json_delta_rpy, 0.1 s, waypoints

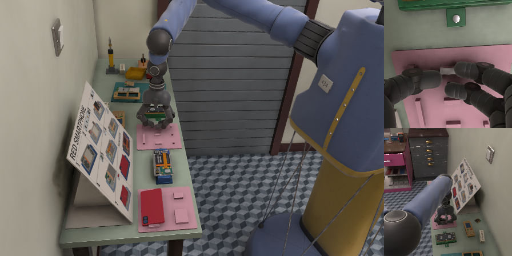R 651 -387 18, 1 0 -100, -93 36 -1, 9, tips 0 -19 159, 15 17 161, -15 6 159. Camera 998 709 800, -35 -75 -56, -92 38 7

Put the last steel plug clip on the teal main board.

{"arm": {"position": {"x": 0.1, "y": 0.0, "z": 5.2}, "rotation": {"roll": 0.0, "pitch": -0.3, "yaw": 0.5}, "grip": 0.00, "thumb": {"thumb_x": 0.0, "thumb_y": 2.1, "thumb_z": -1.6}, "index": {"index_x": 0.0, "index_y": -3.9, "index_z": -1.3}, "middle": {"middle_x": 0.0, "middle_y": -0.3, "middle_z": 0.0}}}
